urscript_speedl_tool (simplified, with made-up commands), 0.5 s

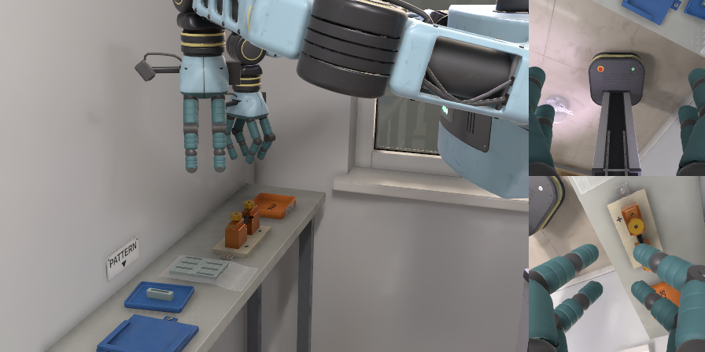R -33 393 1390, 1 100 0, -75 1 66, 27, tips 19 -22 130, 19 21 130, -19 21 130, -19 -21 130. L -81 258 933, 0 100 0, -8 0 100, 112, tips 19 66 131, 19 -66 131, -19 -66 131, -19 66 131. Base. Camera 618, 0 30 95, 100 -1 0

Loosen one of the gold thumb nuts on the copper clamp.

right: speedl(in_tool([0.003, 0.025, 0.088, 0.00, 0.00, 1.48]), a=5)
right: rq_move(179)
right: set_thumb([0.000, 0.000, 0.000])
right: set_index([0.000, 0.000, 0.000])
right: set_middle([0.000, 0.000, 0.000])
right: set_ring([0.000, 0.000, 0.000])
left: speedl(in_tool([0.000, 0.000, 0.000, 0.00, 0.00, 0.00]), a=5)
left: rq_move(0)
left: set_thumb([0.000, 0.000, 0.000])
left: set_index([0.000, 0.000, 0.000])
left: set_middle([0.000, 0.000, 0.000])
left: set_ring([0.000, 0.000, 0.000])
set_base([0.000, 0.000, 0.000])
